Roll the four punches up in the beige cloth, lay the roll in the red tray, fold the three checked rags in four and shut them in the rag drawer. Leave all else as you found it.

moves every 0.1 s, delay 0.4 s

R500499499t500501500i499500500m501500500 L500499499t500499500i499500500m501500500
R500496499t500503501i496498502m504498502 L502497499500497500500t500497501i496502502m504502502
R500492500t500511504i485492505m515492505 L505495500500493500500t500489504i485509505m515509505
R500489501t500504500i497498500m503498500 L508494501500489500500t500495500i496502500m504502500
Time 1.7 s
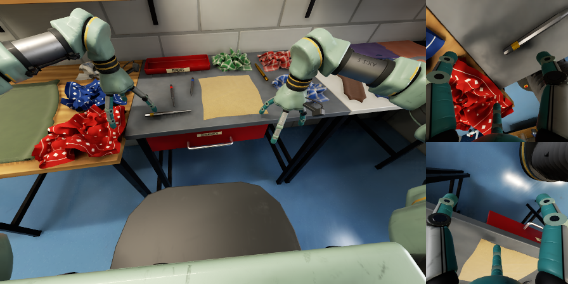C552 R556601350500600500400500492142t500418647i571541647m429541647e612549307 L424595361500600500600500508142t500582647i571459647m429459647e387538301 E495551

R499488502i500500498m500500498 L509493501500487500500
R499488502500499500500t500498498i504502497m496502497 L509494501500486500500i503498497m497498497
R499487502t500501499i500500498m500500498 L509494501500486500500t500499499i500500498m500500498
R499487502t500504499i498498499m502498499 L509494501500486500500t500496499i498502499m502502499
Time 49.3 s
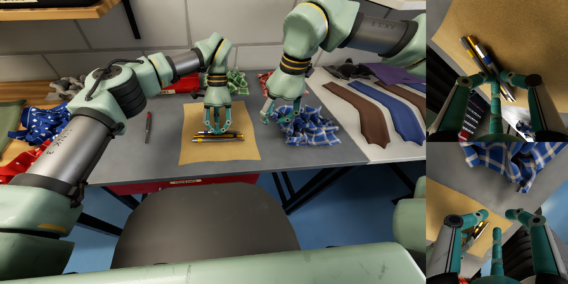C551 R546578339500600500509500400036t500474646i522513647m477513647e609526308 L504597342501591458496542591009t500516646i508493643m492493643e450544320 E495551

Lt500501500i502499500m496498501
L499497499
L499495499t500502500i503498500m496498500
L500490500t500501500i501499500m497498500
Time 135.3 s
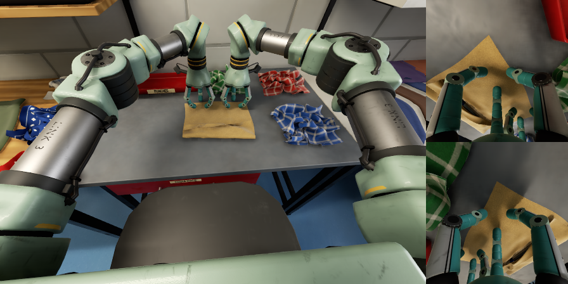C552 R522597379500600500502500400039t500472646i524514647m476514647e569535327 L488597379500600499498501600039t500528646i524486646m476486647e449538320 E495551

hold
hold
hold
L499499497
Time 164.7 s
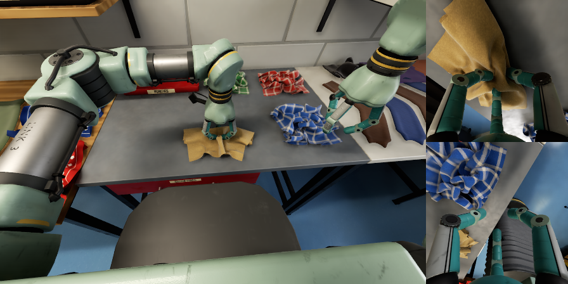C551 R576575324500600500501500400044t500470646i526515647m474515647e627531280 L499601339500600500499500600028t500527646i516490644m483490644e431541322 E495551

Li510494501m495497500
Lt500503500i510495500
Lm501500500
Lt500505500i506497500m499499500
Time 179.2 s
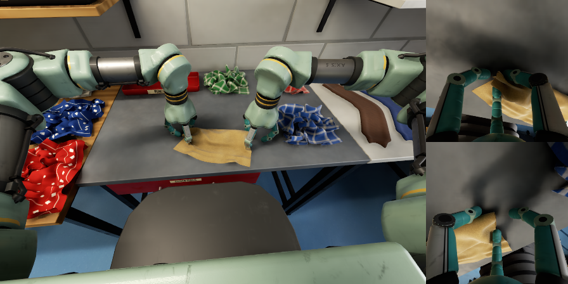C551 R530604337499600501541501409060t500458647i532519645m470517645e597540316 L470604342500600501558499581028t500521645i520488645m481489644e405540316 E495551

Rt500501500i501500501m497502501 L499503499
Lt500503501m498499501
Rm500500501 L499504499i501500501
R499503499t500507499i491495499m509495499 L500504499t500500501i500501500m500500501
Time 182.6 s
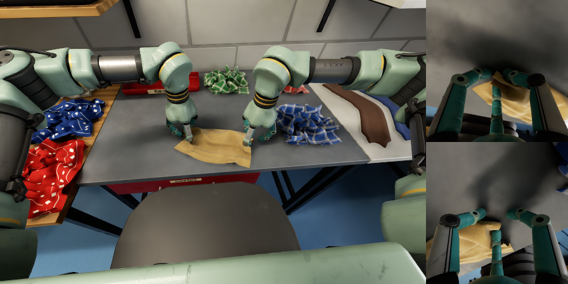C551 R529604338499600502541502409045t500468646i525515645m474515645e596540317 L471603342500600501558499581025t500521647i518489647m483490646e406540316 E495551

Rt500521491i473484486m525485487 L500502498t500491496i490506495m510506495
R499501498t500513495i484491492m515491493 L500502498t500495498i494503497m506503497
Rt500502502i498499502m501499502 Lt500496499i495503498
R499501499t500495504i506505506m494505506 L500503498i497501499m504502498
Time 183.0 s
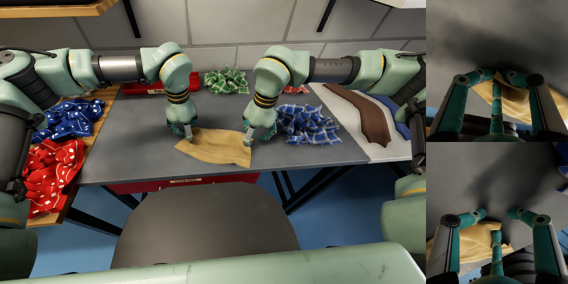C551 R529604338499600501541501409031t500476644i520512644m481511643e596540317 L471604342500600501558499581007t500514644i510495643m491495642e406540316 E495551

R499503499t500491506i512508508m489508508 Lt500498500i498500500m503502499
Rt500495504i508505506m492505506 L500504498t500500501i500500501m501501500
Ri505503504 Lt500501501i501499501m500500501
Lt500502502i502499502m498499502
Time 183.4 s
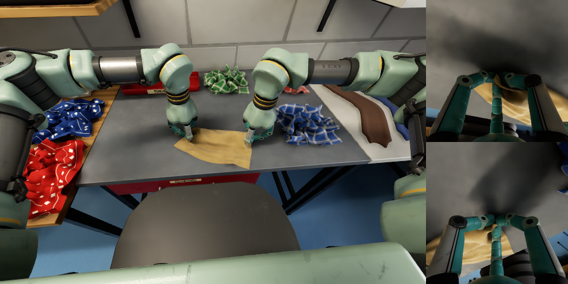C551 R534599335499600501541501409003t500487642i507503639m492503639e602535315 L477599339500600501558499582004t500512643i508496642m492495643e412535313 E495551

R500504499t500497502 Lt500501501i501499501m499500501
R499504499t500492503i506504503m493504503 L500505498
Rt500489503i510506503m490506503 Lt500502501i502499501
R499503499t500488503i511507503m489507503 L500504498t500503502m497499502
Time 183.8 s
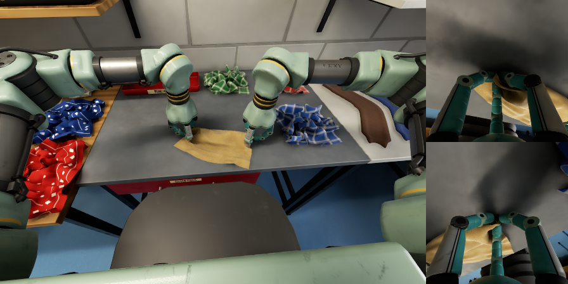C551 R528604338499600502541502409011t500486644i512506644m489506643e596540317 L472604342500600501558499581005t500512643i509495643m492495643e406540316 E495551

Rt500488503i511507503m489507504 Li503498502
Rt500489503i511507503m489506504
Rt500490502i510506503m490506503 Li503498502
R501504499t500492502i510506503m490506503 Lt500503502m496498502
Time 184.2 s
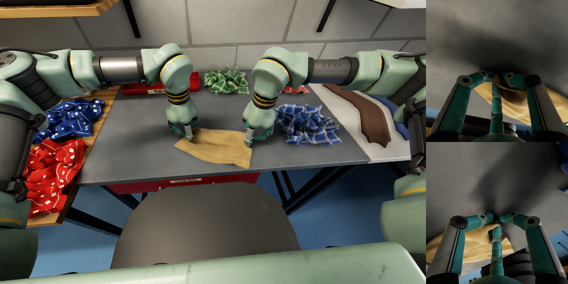C551 R528604338499600501541502409020t500481645i515509644m485509644e596540317 L472604342500600501558499581006t500512644i509495644m492495643e406540316 E495551

R501503499t500500501i501500501m499501501 L501504498t500501501i500500501m500500501
R500503499t500512497i489493496m511493496 Lt500497499i496502498m504503498
Rt500522491i477486488m523486488
Rt500527486i471483480m529483481 Lt500498500m503502499
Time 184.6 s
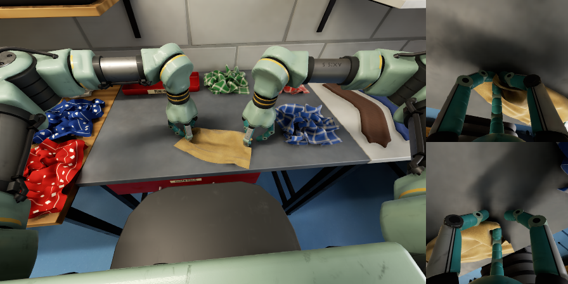C551 R528604338499600502541502409034t500473646i521512645m479512645e596540317 L472604342500600501558499581006t500512644i510495644m491495644e406540316 E495551

R500501499t500518491i479488486m521488486 L501503497t500495499i494504497m506504497
R499500499t500507498i490495496m510495496 Lt500491496i488507493m511508493
R499502499t500501501i497499501m503499501 Lt500492496i489507493
R499503499t500498502i500501502m500501502 Lt500493497i491506494m509507494
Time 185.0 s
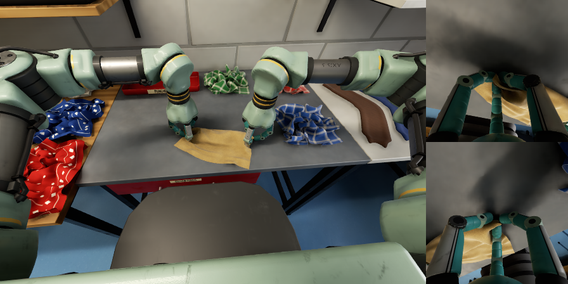C551 R534600335499600501541501409002t500489641i508503639m493503639e602535315 L478599340500600501558499582004t500511644i509495644m492494643e412535313 E495551

R499504499t500498502i501502502m499502502 L500504498t500494498i492504496m508506496
Rt500497503i502502502m498502503 Lt500495498i493504496m507505496
Ri502502502m497502503 L501504498t500492496i489507493m511508493
R499503499t500495503i504503503m495503503 Lt500491495i488507492m512509492
Rt500494503m495503503 Lt500486492i482510487m518512487
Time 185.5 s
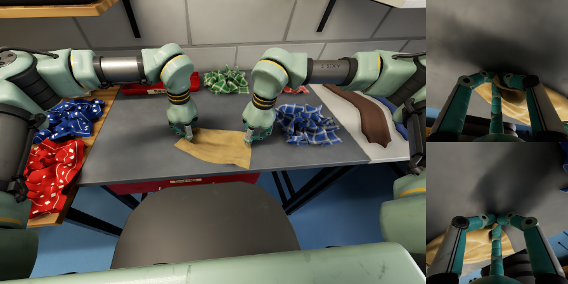C551 R534599335499600502541502409004t500489642i509504642m492504641e601535315 L478599339500600501558499582003t500510644i508495644m493494643e412535313 E495551

R498504499t500498502i499500501m500500501 L501504498t500484491i480512485m520513485
R499503499t500502500i495497498m505497499 Li479512484m521514484
Ri494497497m505497498 L501504498
R499503499t500508497i488493493m511493494 Lt500480487i475515479m525516479
R498503499t500512494i482491488m516490489 L501504498t500479487i474515478m525517478
Rt500518489i476487481m523486482 Lt500479486m526517477
Rt500519488i475486479m524485480 L502504498
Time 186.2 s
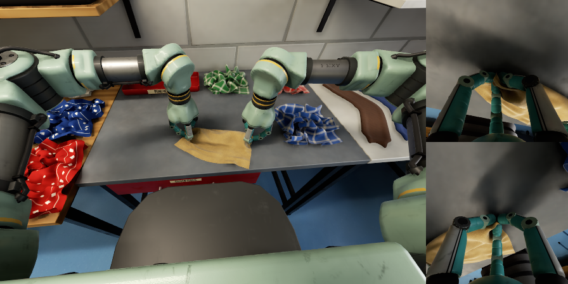C551 R527604338499600501541502409002t500490643i508504643m493505642e595540317 L472604342500600501558499581001t500509643i507496643m494494643e407540316 E495551

R498503499t500519488i474486479m525485480
L502504498
R498503499i475486479
R498503499t500519488 L501503498
L501504498
R498503499
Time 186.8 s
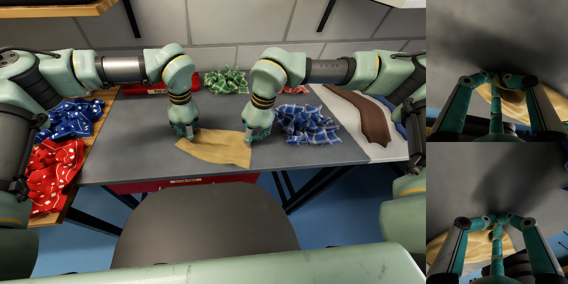C551 R527604338499600501541502409001t500491643i507504642m493505642e595540318 L473604342500600501558499581001t500509643i507496643m494494643e407540317 E495551

hold
hold
hold
hold
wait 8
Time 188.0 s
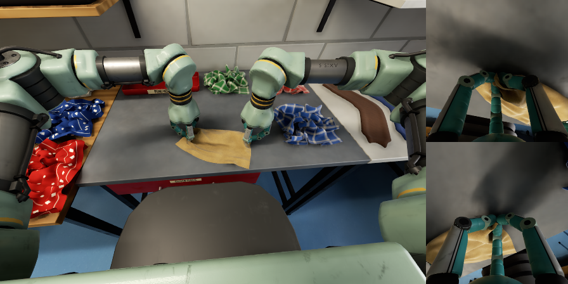C551 R527604338499600501541502409001t500491643i507504642m493505642e595540318 L473604342500600501558499581001t500509643i507496643m494494643e408540317 E495551

hold
L500503499
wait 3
R498498499 L501499499
R498495499 L501495499
R497492499499499499500 L502493499
R497491499 L502491498
R498491498499500499500 L502491498
R498492499 L501492498499501500500
R498492499 L501492499
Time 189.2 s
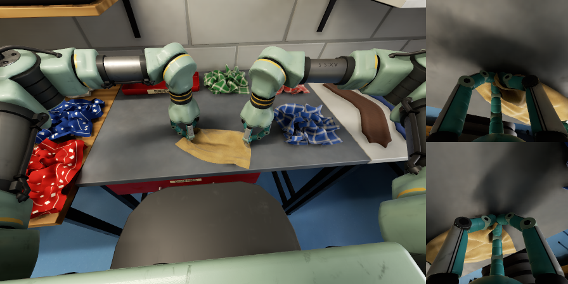C551 R532599336499600501541501409001t500490643i507504643m493504642e600535316 L479598339500600500558500582001t500509643i507496643m494494643e414534314 E495551

R498492500 L501493499
R498492499 L501493499500500500500
R498492499 L501493499
R498492499 L501492499
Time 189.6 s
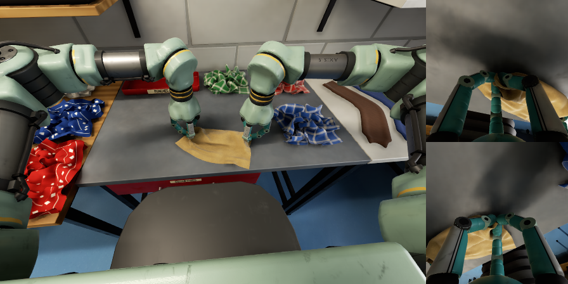C551 R532596335500600500541500409001t500490643i507504643m493504642e599533316 L480596339500600500558500581001t500509643i507496643m494494643e415533314 E495551

R498492499m525485479 L501492499
R498492499 L501492499
R498492498 L502492499
R498492498 L501492499
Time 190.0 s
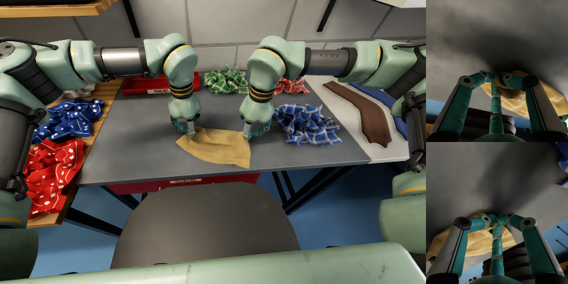C551 R531594335500600500541500409001t500490643i507504643m493504642e598532316 L480594339500600499558501581001t500509643i507496643m494494643e415531314 E495551

R498492499 L501492499
R499493499 Li473515477
L500496499
L500497499
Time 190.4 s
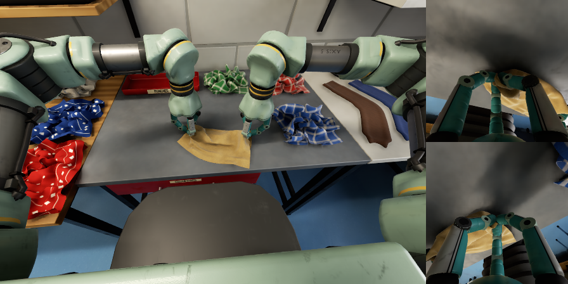C551 R530592335500600500541500409001t500490643i507504643m493504642e598530316 L481592339500600499558501581001t500509643i508496643m494494643e416530313 E495551

hold
hold
hold
hold
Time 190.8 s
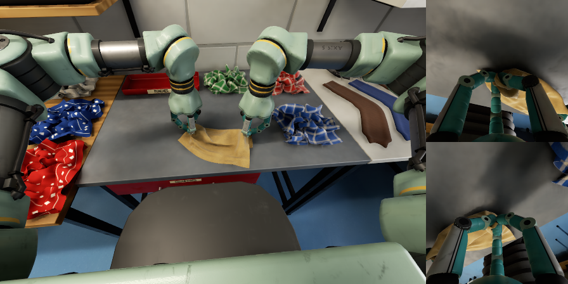C551 R530590335500600500542500409001t500490643i507504643m493504642e598529316 L481591339500600499558501581001t500509643i508496643m494494643e416529313 E495551

hold
hold
hold
hold
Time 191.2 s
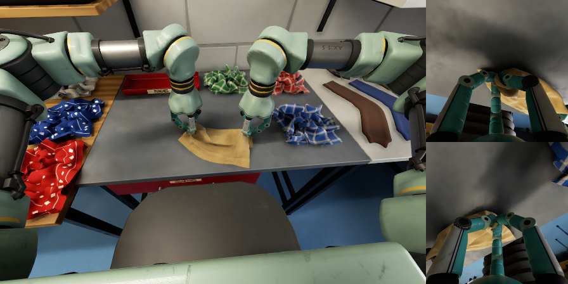C551 R530590335500600500541500409001t500490643i507504643m493504642e598529316 L481591339500600499558501581001t500509643i508496644m494494643e416529313 E495551

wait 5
R501502499
R502504499
R503507498
R503507498
R504507498
R504507499
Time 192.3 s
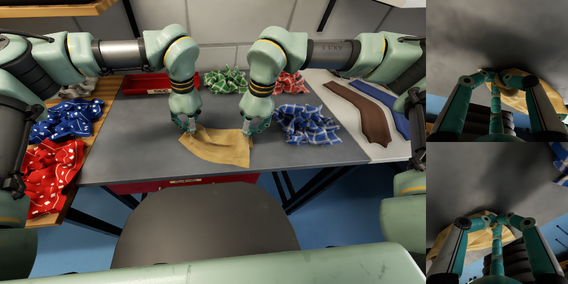C551 R530591335500600500541500409001t500490643i507504643m493504642e598530316 L481591339500600499558501581001t500509643i508496644m494494643e416529313 E495551

R504507499500500501500
R503507499
R502505498
hold
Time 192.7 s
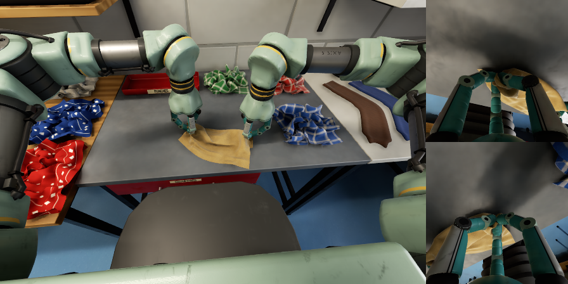C551 R532594335500600500542500409001t500490643i507504643m493504642e599532316 L481591339500600499558501581001t500509643i508496644m494494643e416529313 E495551

hold
hold
hold
R500499499t500518488i476487480m523486481
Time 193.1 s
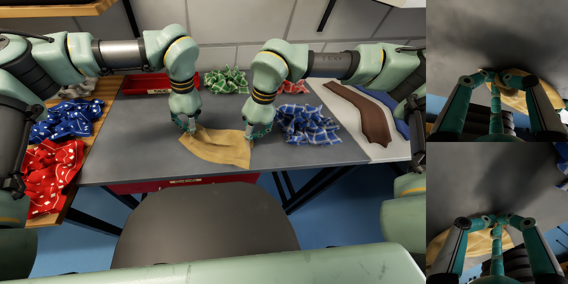C551 R533596335499600500542500409001t500490643i507504643m493504642e600533315 L481591339500600499558501581001t500509643i508496644m494494643e416529313 E495551

R501499499t500509495i486493491m513492491
Rt500496502i502502501m497501501
R501498499t500489504i510507504m489506504
R501498499t500484504i515510504m485509504
R501498499t500491502i511507503m489506503
R501499499501500499500t500492500i509505501m491505501
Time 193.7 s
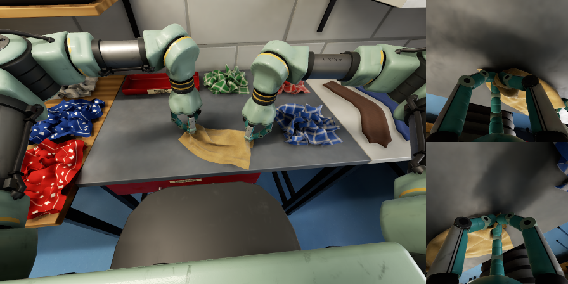C551 R533596335499600500542500409003t500490643i508504643m492504643e601533315 L481591339500600499558501581001t500509643i508496644m494494643e416529313 E495551

Rt500497500i503502500m497502501
Rt500494500i505503500m495503500
R500498499i504502500
hold
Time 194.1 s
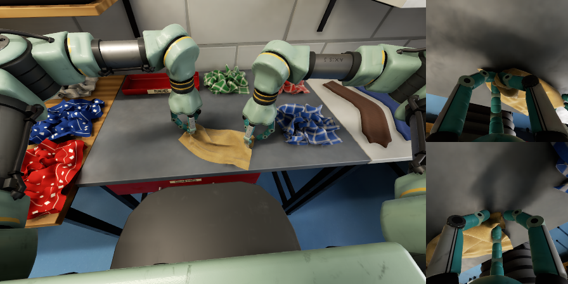C551 R534596335500600500542500409032t500476647i521512647m479512646e601533315 L481591339500600499558501581001t500509643i508496644m494494643e416529313 E495551

Rm498501500
hold
Rt500497500i503502500m497502500
hold
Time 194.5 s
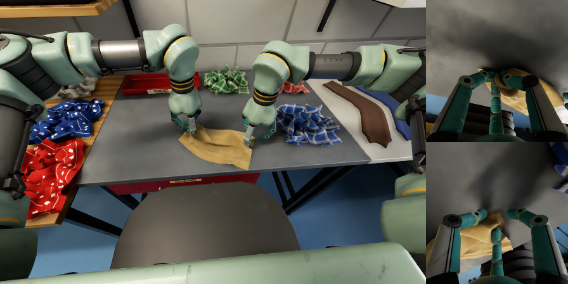C551 R534596335500600500542500409043t500470647i526515647m475515646e601533315 L481591339500600499558501581001t500509643i508496644m494494643e416529313 E495551

Rt500497500
hold
Rt500496500i503501500m497502500
Rt500497500
Ri502501500
hold
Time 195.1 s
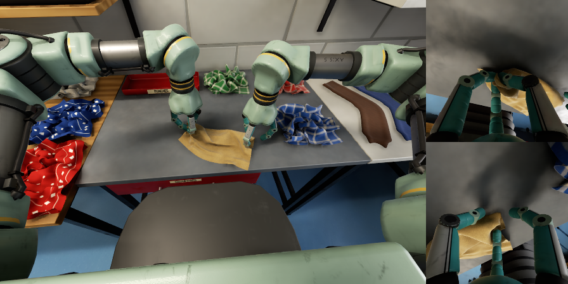C551 R534596335500600500542500409050t500467647i529517647m472516646e601533315 L481591339500600499558501581001t500509643i508496644m494494643e416529313 E495551

Rt500497500i503502500m497502500
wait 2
Rm497501500
Rt500497500i503502500m495502500
Rm494503501
